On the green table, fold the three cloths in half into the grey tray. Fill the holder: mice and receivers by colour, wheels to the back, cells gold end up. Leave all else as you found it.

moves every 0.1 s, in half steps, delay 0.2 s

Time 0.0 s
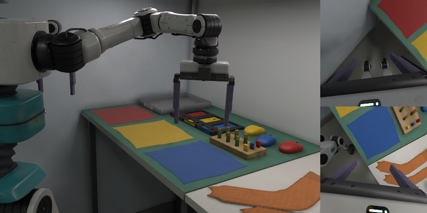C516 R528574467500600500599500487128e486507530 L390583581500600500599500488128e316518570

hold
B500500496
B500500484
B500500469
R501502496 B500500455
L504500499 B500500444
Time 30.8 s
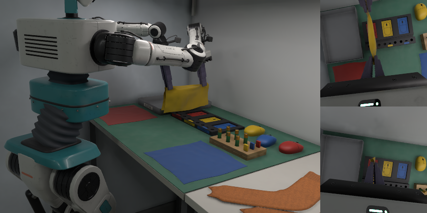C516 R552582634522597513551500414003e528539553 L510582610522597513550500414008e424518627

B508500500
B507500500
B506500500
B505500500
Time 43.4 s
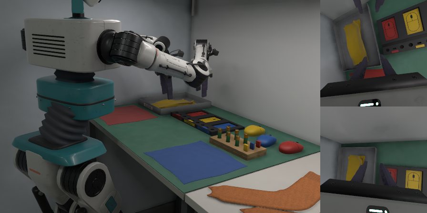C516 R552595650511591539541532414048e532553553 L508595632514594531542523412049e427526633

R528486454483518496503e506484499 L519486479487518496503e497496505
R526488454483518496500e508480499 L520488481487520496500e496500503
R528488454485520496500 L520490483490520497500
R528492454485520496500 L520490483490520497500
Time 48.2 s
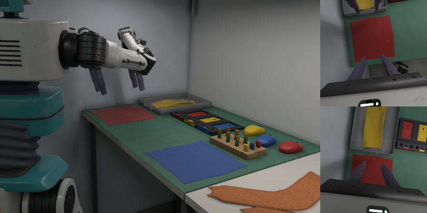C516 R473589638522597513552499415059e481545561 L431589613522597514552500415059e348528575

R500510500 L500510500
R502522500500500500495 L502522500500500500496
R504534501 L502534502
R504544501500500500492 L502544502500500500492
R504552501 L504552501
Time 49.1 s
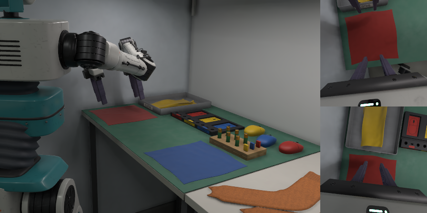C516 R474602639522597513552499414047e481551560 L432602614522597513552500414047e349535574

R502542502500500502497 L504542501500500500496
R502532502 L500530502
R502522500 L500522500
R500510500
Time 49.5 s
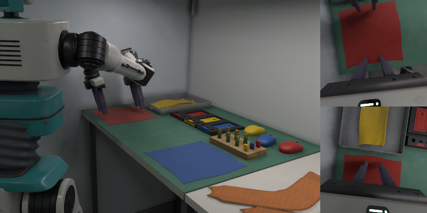C516 R475614639522597513551500414044e480555558 L433614614522597513551500414043e351541572

L502502500
hold
L500500500
hold
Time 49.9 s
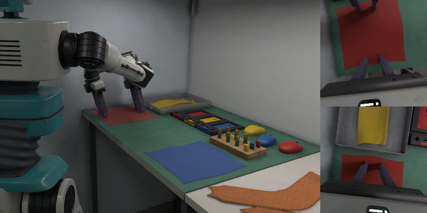C516 R475617639522597513551500414044e479557558 L433616614522597513552500414043e352543571

R502502500 L500502500
R502506502
R502506502
R500504500
R500504500
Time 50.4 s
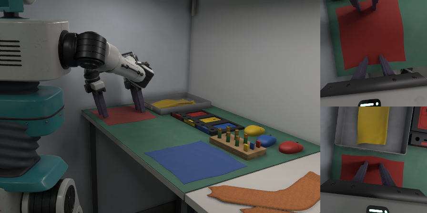C516 R475617639522597513551500414044e479557558 L433617614522597513552500414043e352543571

L500502500
hold
R500506500500500500490 L500502500500502500492
R500506500500500500490
R500506500500500500490 L500502502500500500500
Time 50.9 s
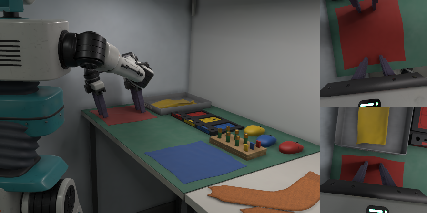C516 R475617639522597513551500414044e479557558 L433617614522597513552500414043e352543571

hold
L502502500
L502502500
R500506500500500500492 L500504502500500500492
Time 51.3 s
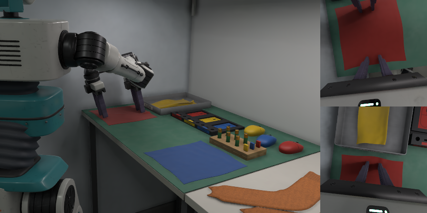C516 R475617639522597513551500414035e479557558 L433617614522597513551500414035e352543571

hold
hold
L500504502
R500506500500500500492 L500504502500500500491
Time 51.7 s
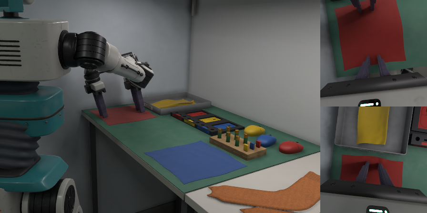C516 R475617639522597513551500414029e479557558 L433617614522597513551500414028e352543571

hold
L500506500
hold
R502508502500500500492 L500506500500500500492
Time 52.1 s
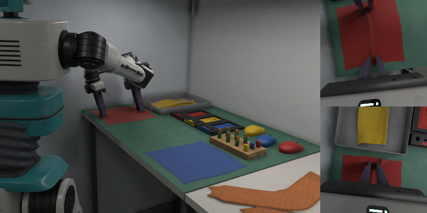C516 R475617639522597513551500414020e479557558 L434617614522597513551500414019e352544571

hold
R500506500500500500494 L500504502500500500494
R500506500500500500494 L500506502500500500494
hold
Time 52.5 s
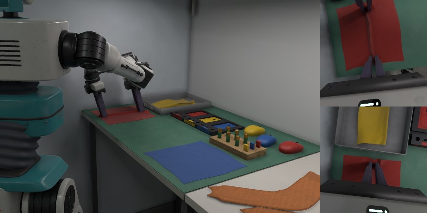C516 R475617639522597514551500414004e479557558 L434617614523596513551500414003e352544571

hold
R502508500 L500504500
hold
L500506502
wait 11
L500504502
hold
hold
L500506502
hold
hold
hold
R502510500
hold
R502508500
hold
hold
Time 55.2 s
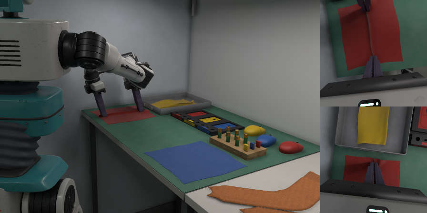C516 R475617639522597514551501414003e479557558 L434617614523596513551500414003e352544571

hold
L500504502
hold
L500506502
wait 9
L500504502
hold
L500506502
hold
hold
hold
hold
hold
hold
hold
hold
R502502500 L500498502
R502494500 L500490502
R502484500498500500495 L500480500
R500472500 L500470498
R498464500 L500464500
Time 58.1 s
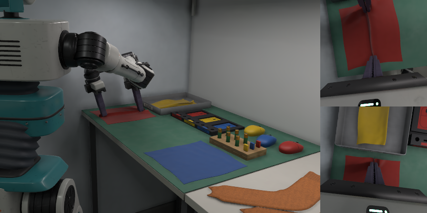C516 R476617639522597513551500414003e479557558 L434616615523596513551500414002e352543571

R500460502 L500462502
R500460500 L500462500498498502500
R500460500 L500460500
R500460500 L500460500500500500500
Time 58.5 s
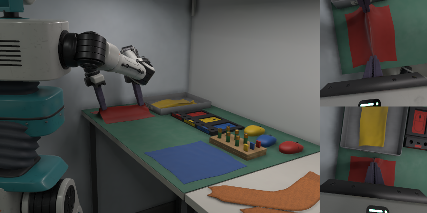C516 R476608639522597513551500414002e480554559 L434608614522597514551500414002e351540572

R500460500 L498460500
R500460500 L498460500
R500460500 L500462500
R500462500 L500462500
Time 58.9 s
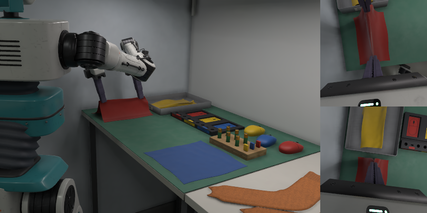C516 R476599639522597513551500414002e480551560 L433599615522597514551500414002e351535573

R500460500 L500460498e500472502
R500460500 L500460498
R500460500 L500462500
R500462500 L500460500
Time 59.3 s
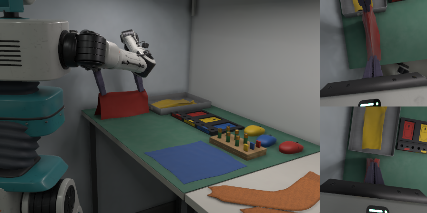C516 R476592639522597513551500414002e480547561 L433591614522597513551500414002e351530573

R500462500 L500462500
R500466500 L500466500
R500472500 L500472500
R500480500 L500480502
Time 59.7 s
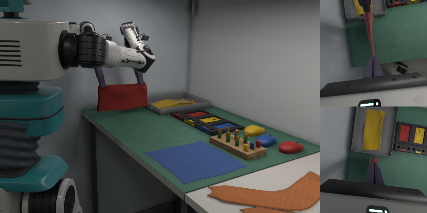C516 R476582639522597513551500414002e480542562 L433581614522597513551500414002e351526573

R500486500 L500486500
hold
hold
hold
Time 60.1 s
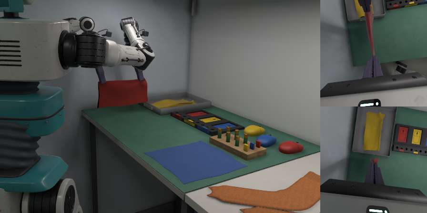C516 R475578639522597513551500414002e479540563 L433577614522597513551500414002e352523573

hold
hold
hold
hold
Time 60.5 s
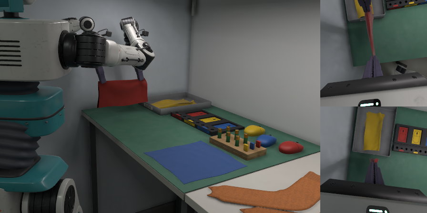C516 R475578639522597513551500414002e479540563 L433577614522597513551500414002e352523573

hold
hold
hold
hold
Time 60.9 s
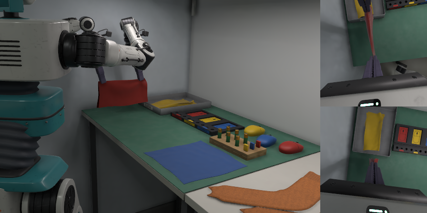C516 R475578639522597513551500414002e479540563 L433577614522597513551500414002e352523573

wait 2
B501500497
B502500488
B505500474
R504500499 L504500499 B508500460
B510499449
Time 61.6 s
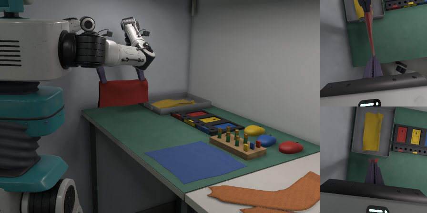C516 R478578638522597512550500413002e480540562 L435577614522597513550500413002e353523574

R504500499 B512499440
R502500498500502500500 B513499433
B514499429
L502500498 B514499429
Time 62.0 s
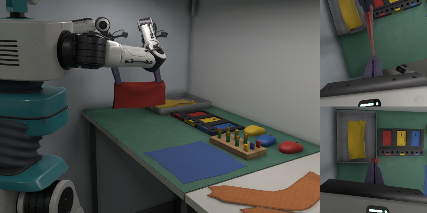C516 R501578626524597509536500407002e492540551 L455577609524597509537500407002e368523581

B513500432
B512500437
L498498502 B511499444
B509499455
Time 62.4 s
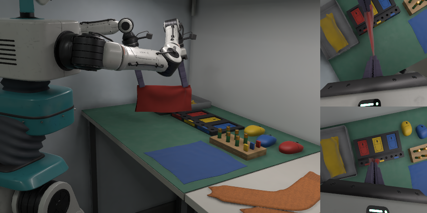C516 R530578604525597504514500401002e505540532 L482577596525597504515500401002e390523589

R500500502498500500500 B506500468
L496500501 B503500482
L496500503 B503500494
R498500502500500498500 L498500502 B512500500
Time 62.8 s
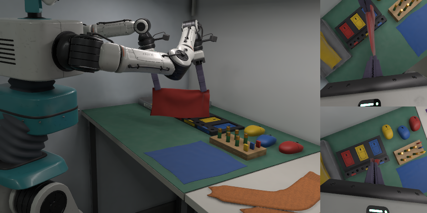C516 R546578586525597500500500400002e510540518 L497577585525597501501500400002e406523591

B526500501
B540500500
B550500500
B556500500
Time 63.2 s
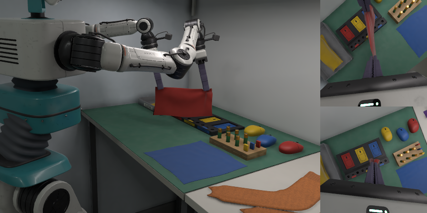C516 R549577589526597500500500400002e513540522 L500577589526597501500501400002e409523596

B556500500
B552500500
R500498498 B543500500
B531500500
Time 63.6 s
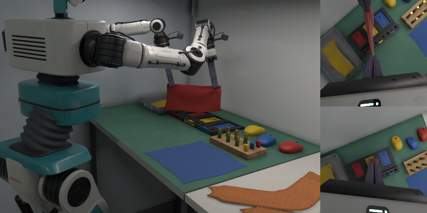C516 R563578609526597499499499400002e527540542 L514577609526597500500500400002e422523615

B516500500
hold
hold
hold
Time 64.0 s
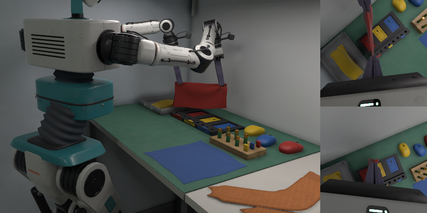C516 R571578622525597499499499400002e535539554 L522577622525597500500500400002e431523628

hold
hold
hold
hold
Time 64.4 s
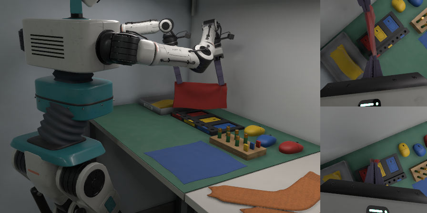C516 R571578621526597499499499400002e534540554 L522577621526597500500500400002e430523627

hold
hold
hold
hold
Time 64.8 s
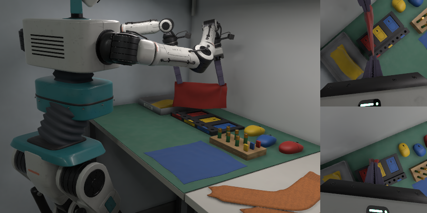C516 R571578621526597499499499400002e535540554 L522577621526597500500500400002e430523627

hold
hold
hold
hold
